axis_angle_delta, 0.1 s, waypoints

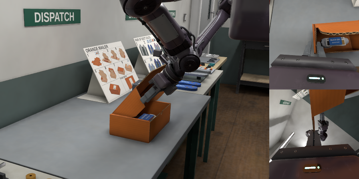R 389 -112 241, 0 100 0, -77 0 -63, 2. L 380 118 165, 66 -2 -75, -13 -99 -9, 18. Base. Camera 21 1068 477, 38 -89 -27, -92 -40 4

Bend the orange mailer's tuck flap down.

right position: -1.4 0.1 -1.6; rotation: 0.00 -1.00 0.00 16.2; gripper: 0.0
left position: -0.3 2.3 0.6; rotation: 0.55 0.29 -0.79 31.0
base: 0.0 0.0 0.0
